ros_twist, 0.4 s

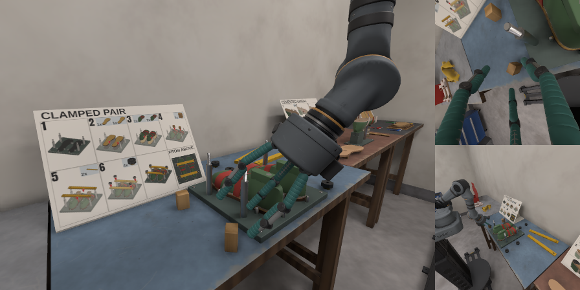R 392 99 89, 43 42 -80, 32 -90 -30, 84. Base. Camera 149 352 311, 76 -60 -26, -62 -79 0

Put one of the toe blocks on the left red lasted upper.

twist: {linear: {x: 0.029, y: 0.033, z: -0.069}, angular: {x: 0.00, y: 0.00, z: 0.00}}
gripper: {position: 0.058}
cmd_vel: {linear: {x: 0.000, y: 0.000}, angular: {z: 0.000}}
